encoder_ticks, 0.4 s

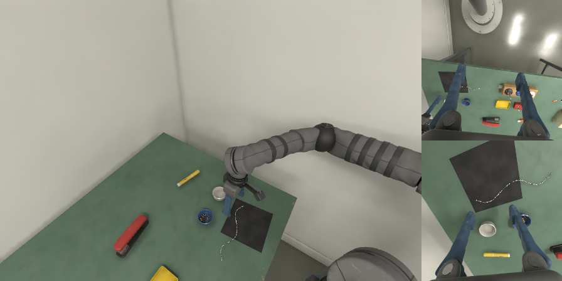R joints 73 42 -71 84 116 -118 103, 601 -276 922, 1 0 -100, 40 91 0, 86. L joints 108 25 -92 112 -107 108 -150, 414 34 1076, 0 0 -100, 39 92 0, 124. Camera 595 129 1635, 16 -70 -69, -98 -21 -1
2884,2523,1240,3004,3370,704,3221,86,3276,2329,1004,3327,827,3278,340,124

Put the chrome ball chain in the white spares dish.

2842,2555,1241,3039,3340,744,3286,86,3276,2329,1003,3327,827,3278,340,124
